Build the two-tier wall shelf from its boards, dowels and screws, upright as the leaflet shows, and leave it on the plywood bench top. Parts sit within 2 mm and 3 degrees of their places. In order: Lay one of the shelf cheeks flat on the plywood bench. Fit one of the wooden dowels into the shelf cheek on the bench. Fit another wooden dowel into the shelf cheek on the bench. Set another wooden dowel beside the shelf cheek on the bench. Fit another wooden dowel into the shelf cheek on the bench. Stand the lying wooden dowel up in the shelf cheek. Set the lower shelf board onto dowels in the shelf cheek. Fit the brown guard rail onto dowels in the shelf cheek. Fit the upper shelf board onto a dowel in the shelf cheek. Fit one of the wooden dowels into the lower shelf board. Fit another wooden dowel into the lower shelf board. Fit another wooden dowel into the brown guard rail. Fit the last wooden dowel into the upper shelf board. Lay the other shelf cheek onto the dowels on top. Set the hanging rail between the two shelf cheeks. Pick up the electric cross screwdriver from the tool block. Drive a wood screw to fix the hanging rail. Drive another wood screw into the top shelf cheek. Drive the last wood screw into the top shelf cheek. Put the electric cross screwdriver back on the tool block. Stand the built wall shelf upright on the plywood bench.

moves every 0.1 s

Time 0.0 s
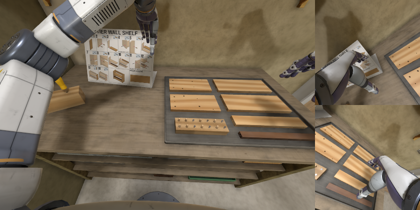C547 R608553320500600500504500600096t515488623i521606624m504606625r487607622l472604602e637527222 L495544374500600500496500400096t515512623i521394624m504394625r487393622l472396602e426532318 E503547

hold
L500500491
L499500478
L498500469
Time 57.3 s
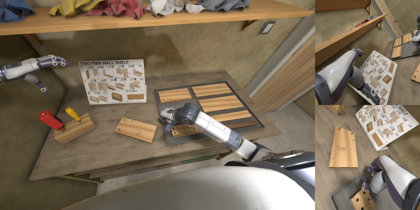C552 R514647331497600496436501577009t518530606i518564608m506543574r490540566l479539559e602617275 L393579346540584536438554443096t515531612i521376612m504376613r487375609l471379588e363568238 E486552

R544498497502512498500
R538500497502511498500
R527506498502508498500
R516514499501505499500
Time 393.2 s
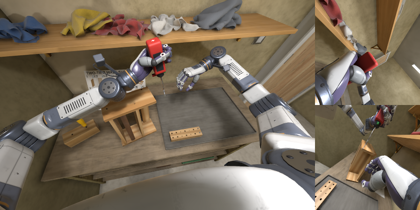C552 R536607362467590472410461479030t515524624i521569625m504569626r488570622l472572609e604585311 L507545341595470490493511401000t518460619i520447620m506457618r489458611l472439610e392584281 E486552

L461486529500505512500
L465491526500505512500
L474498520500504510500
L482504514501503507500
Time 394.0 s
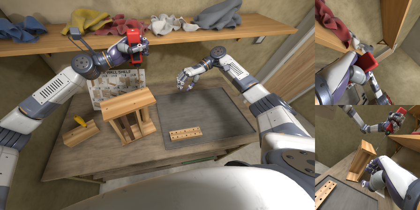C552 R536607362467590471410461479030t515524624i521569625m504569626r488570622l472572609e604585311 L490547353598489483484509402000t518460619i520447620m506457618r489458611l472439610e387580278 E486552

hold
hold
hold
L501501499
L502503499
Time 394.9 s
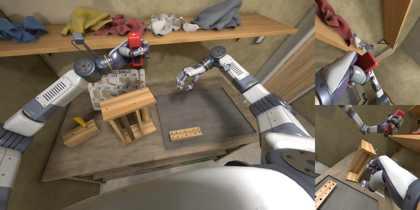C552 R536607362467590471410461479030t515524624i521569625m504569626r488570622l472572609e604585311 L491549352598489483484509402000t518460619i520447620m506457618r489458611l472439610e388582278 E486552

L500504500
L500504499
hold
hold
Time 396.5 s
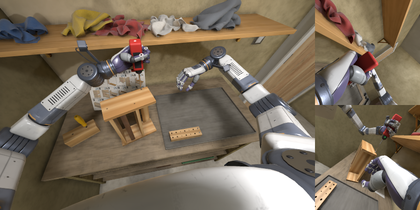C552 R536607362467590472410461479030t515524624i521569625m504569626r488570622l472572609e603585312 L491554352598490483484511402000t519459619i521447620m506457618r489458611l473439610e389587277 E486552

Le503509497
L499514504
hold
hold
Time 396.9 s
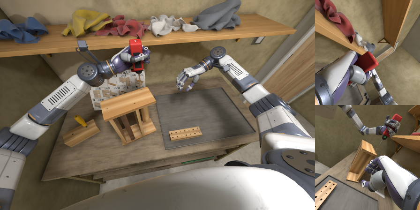C552 R536607362467590472410461479030t515524624i521569625m504569626r488570622l472572609e603585312 L491555353598491483484511402000t520459619i521447620m506457618r489458611l473439610e389586278 E486552

L498514503
L498515503498501498500
hold
hold
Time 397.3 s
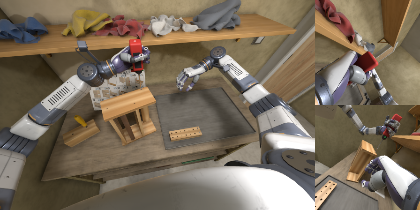C552 R536607362467590472410461479030t515524624i521569625m504569626r488570622l472572609e603585312 L491555352598491483484511402000t520459619i521447620m506457618r489458611l473439610e389587278 E486552

L499516505
hold
L498516504
L498517504
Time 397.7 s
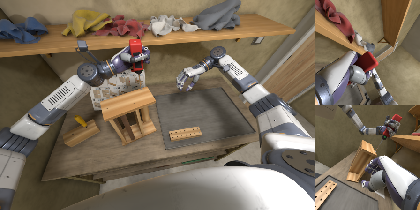C552 R536607362467590472410461479030t515524624i521569625m504569626r488570622l472572609e603585312 L491555352598491483484511402000t520459619i521447620m506457618r489459611l473440610e389587278 E486552

hold
hold
L498518504
hold
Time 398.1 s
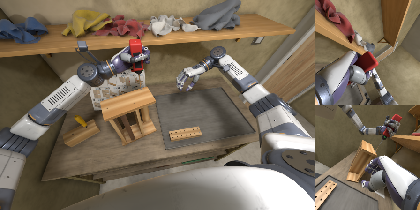C552 R536607362467590472410461479030t515524624i521569625m504569626r488570622l472572609e603585312 L491555352598491483484511402000t520459619i521446620m506457618r489459611l473440610e389587278 E486552

L498519505
hold
L498519505
L498520505
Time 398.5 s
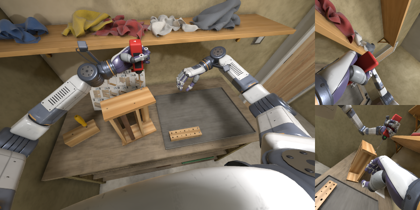C552 R536607362467590472410461479030t515524624i521569625m504569626r488570622l472572609e603585312 L491555353598492483484512402000t521459619i521446620m506457618r489459610l473440610e389587278 E486552

hold
Le504514495
L498521505
hold
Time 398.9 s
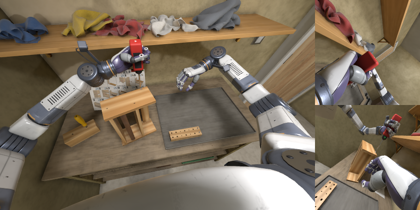C552 R536607362467590472410461479030t515524624i521569625m504569626r488570622l472572609e603585312 L491555352598492483484512402000t521459619i521446620m506457618r489459610l473440610e388586278 E486552

hold
R498502504499500500500 L497522506
hold
hold
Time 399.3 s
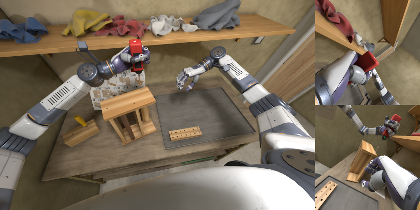C552 R536607362467590472410461479030t515524624i521569625m504569626r488570622l472572609e603585312 L491555353598492483484512402000t521459619i521446620m506457618r489459610l473440610e388586278 E486552

L498523506
hold
hold
L497524506
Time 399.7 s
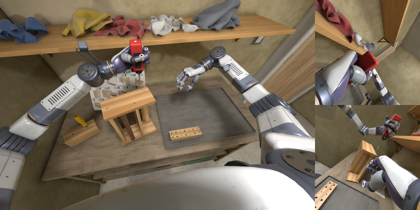C552 R536607362467590472410461479030t515524624i521569625m504569626r488570622l472572609e603585313 L491555352598492483484512402000t521459619i521446620m506457618r489459610l473440610e388586278 E486552

hold
hold
L497525507
hold
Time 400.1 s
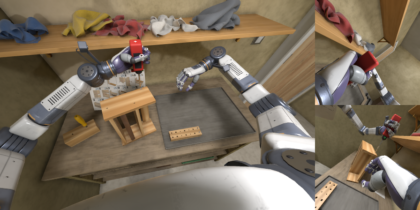C552 R536607362467590472410461479030t515524624i521569625m504569626r488570622l472572609e603585313 L491555353598493483484513402000t521459619i521446620m506457618r489459610l473440610e388586278 E486552

L497525507
hold
L497526507
hold
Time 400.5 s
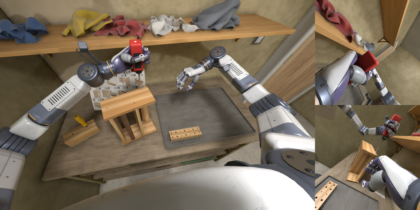C552 R536607362467590472410461479030t515524624i521569625m504569626r488570622l472572609e603585313 L491555353598493483484513402000t521459619i521446620m506457618r489459610l473440610e388586278 E486552

hold
hold
hold
hold
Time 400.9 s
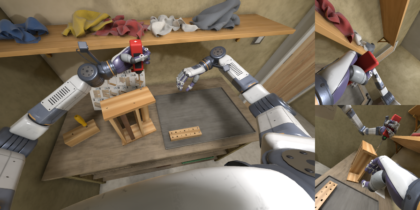C552 R536607362467590472410461479030t515524624i521569625m504569626r488570622l472572609e603585313 L491555353598493483484513402000t521459619i521446620m506457618r489459610l473440610e388586279 E486552

hold
hold
hold
hold
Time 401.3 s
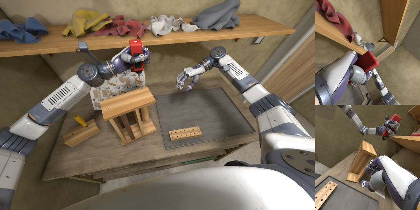C552 R536607362467590472410461479030t515524624i521569625m504569626r488570622l472572609e603585313 L491555353598493483484513402000t522459619i521446620m506457618r489459610l473440610e388586279 E486552

hold
hold
hold
hold
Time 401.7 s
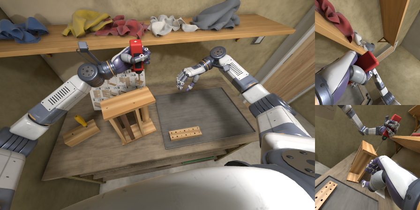C552 R536607362467590472410461479030t515524624i521569625m504569626r488570622l472572609e603585313 L491555353598493483484513402000t522459619i521446620m506457618r489459610l473440610e388587279 E486552

hold
hold
hold
R498503506
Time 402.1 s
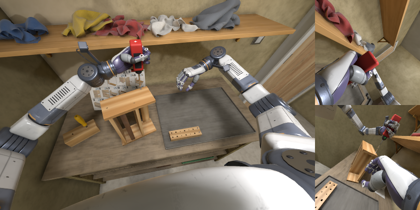C552 R536607362467590472410461479030t515524624i521569625m504569626r488570622l472572609e603585313 L491555353598493483484513402000t522459619i521446620m506457618r489459610l473440610e388587278 E486552

hold
hold
hold
hold
